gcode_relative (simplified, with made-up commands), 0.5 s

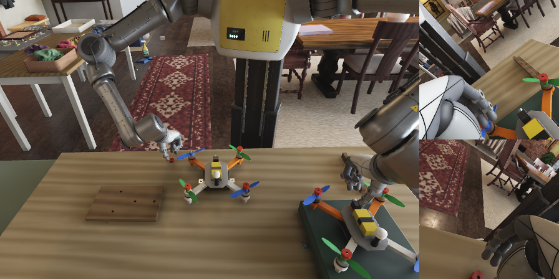R 342 -248 863, 0 0 -100, -100 5 0, 35, tips 14 25 134, 25 76 135, 7 76 135, -10 44 71. L 497 394 1037, 0 0 -100, 94 33 0, 33, tips 15 -26 134, 25 -75 135, 7 -75 135, -11 -43 71. Base. Camera 1029 220 1532, -74 -31 -59, -37 93 -3

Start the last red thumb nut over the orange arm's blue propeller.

T1 G91 G1 X0.2 Y-0.1 Z-23.6 A0.2 B0.0 C-0.3 S35.2
